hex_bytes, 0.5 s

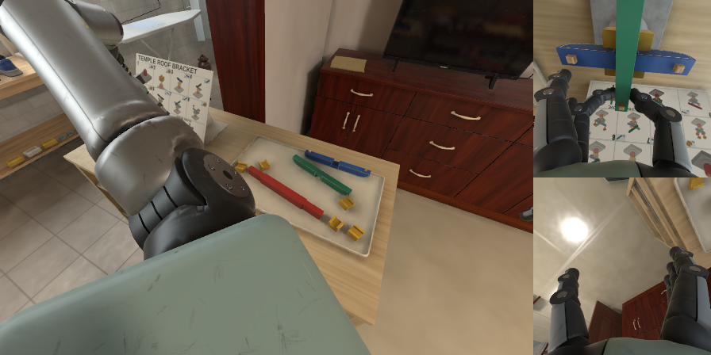R 494 306 135, 0 100 0, -42 0 91, 126, tips 0 -75 145, 23 74 147, 0 74 147, -23 74 147. L -422 426 675, 11 99 11, -88 5 48, 13, tips 0 17 144, 23 -77 145, 0 -14 145, -23 -78 145. Base. Head 65 48. Camera 599, 0 75 67, 100 0 0

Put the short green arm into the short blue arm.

80080080080080080000080080080080080080080080080080080080081E81088F800800800FFF800800800800800800800800800800800800800800800800800
